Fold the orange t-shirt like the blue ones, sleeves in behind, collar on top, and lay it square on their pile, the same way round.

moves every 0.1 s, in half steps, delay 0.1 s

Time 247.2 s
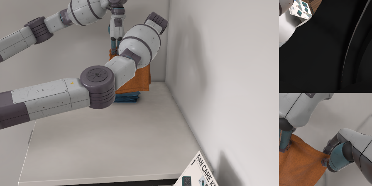C523 R510626670495593538488462592002t523551651i531574654m506573654e472621531 L475626666491592537478462590003t521452652i528428654m506428653e380611689

R504498511504516500500 L502498532504514500500e492476498
R501502512504516500500 L501502534506514501500e499486497
R503500513507518499500 L502498537506516501500e502490496
R503500513507518499500 L503500538506518501500e502496496
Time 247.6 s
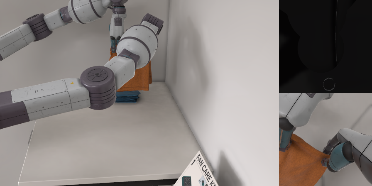C523 R511626673499591541499459591002t523551651i531574654m506573654e473620528 L476626673494591541487459590003t522452652i528428654m506428653e379607688

R503502513507520499500 L504500540506518501500e500490496
R500498513507522499500 L505498543507520499500e500482496
R500500513507524499500 L507500544509520500500e496480494
R500498513508524497500 L507500544509522500500e501484494
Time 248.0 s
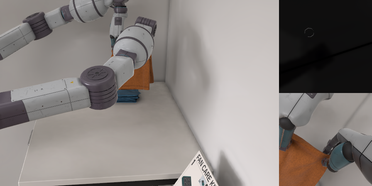C523 R511627676506589544512455589002t522551651i531573654m506573654e474618524 L477626682500589545499455589003t522452652i528428654m506428653e379605688

R500500513508524497500 L509502545509524500500e505490494
R502502514508526497500 L512502547509524500500e504494493
R499502515508528497500 L514500547510524498500
R497502514508528497500 L512500547510524498500
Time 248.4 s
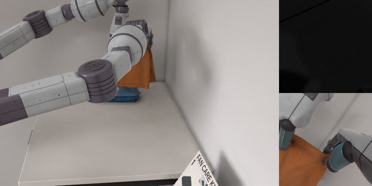C523 R512627679516587547527450582002t522551651i531573654m506573654e473611521 L479626692508587549514450585003t523452652i528428654m506429653e380603686

R495502513508528497500 L513502545508526497500
R495504513506528496500 L516504544508526497500
R498504513507528495500 L519504543510526498500
R498504513507528495500 L521502542510524498500
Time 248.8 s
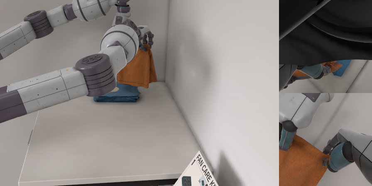C523 R512627682527584547542446573002t522551651i531573654m506573654e472606522 L483627701519584551528445579003t523452652i528428654m506429653e381603685

R496504512507528495500e495504524 L521502538509524496500
R495504511507528495500e493502528 L520502535509524496500
R495502511506528492500e493508532 L520502537509524496500
R495506511505526494500e493514537 L521506533507524495500
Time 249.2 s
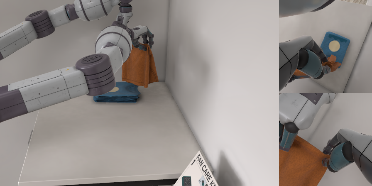C523 R512627684539580545553440560002t521551651i531573654m506573654e471607527 L488627709530580552540440569003t524452652i528428654m506429653e383602684

R496502512505526494500e489506535 L523504530507524495500
R496504509505526494500e487502534 L522506527507522495500m501508497
R494504508504524493500 L522502522507520495500
R496504507503522495500 L521502522506520496500
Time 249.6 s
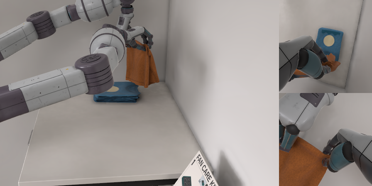C523 R511628686550577540560436547002t521551651i531573654m506573654e469609534 L493628716541577549549436559003t524452652i528428654m506430653e385603683

R496504509503520495500 L521502517506520496500
R496506507503520495500 L519504516504518496500
R496506507503518495500 L517504515504516496500i501519493
R496504507502518496500 L517504515504514496500
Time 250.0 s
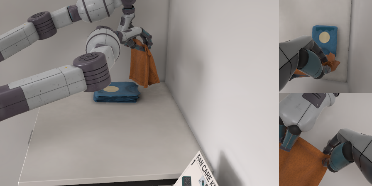C523 R511629687558574534564433537002t521551651i531573654m506573654e466610541 L497628719549574546555433550003t525452652i528428654m506430653e386603682

R496502507500516496500 L517504511504512496500
R497502505500514496500 L515504510502512496500m500508496
R498502504501512494500 L513502509502512496500
R498504504502512496500e489512526 L512502508504510497500
